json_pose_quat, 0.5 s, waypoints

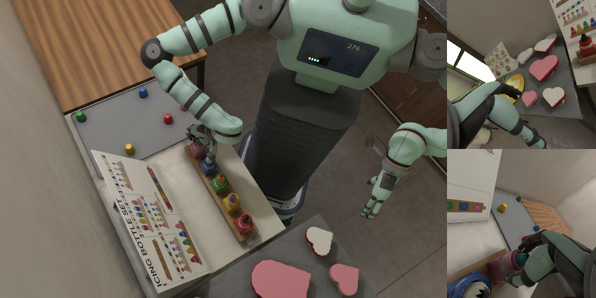R 307 -312 112, 0 0 -100, -32 -95 0, 46, tips 12 10 104, 18 69 105, 3 68 105. L 375 209 245, 0 0 -100, -100 0 0, 81, tips 13 10 103, 18 -89 104, 3 -90 105. Base. Camera 800 -135 1137, -44 -8 -90, -31 95 7
{"right": {"position": [0.307, -0.312, 0.112], "rotation": [0.002, -0.986, 0.165, 0.001], "gripper": 0.046, "thumb": [0.012, 0.010, 0.104], "index": [0.018, 0.069, 0.105], "middle": [0.003, 0.068, 0.105]}, "left": {"position": [0.375, 0.209, 0.245], "rotation": [0.001, 0.707, -0.707, -0.001], "gripper": 0.081, "thumb": [0.013, 0.010, 0.103], "index": [0.018, -0.089, 0.104], "middle": [0.003, -0.090, 0.105]}, "base": [0.000, 0.000, 0.000]}

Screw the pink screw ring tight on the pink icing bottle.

{"right": {"position": [0.306, -0.311, 0.113], "rotation": [0.001, -0.986, 0.166, 0.000], "gripper": 0.018, "thumb": [0.013, 0.021, 0.104], "index": [0.018, 0.059, 0.105], "middle": [0.003, 0.060, 0.105]}, "left": {"position": [0.374, 0.209, 0.245], "rotation": [0.000, 0.707, -0.707, -0.001]}}
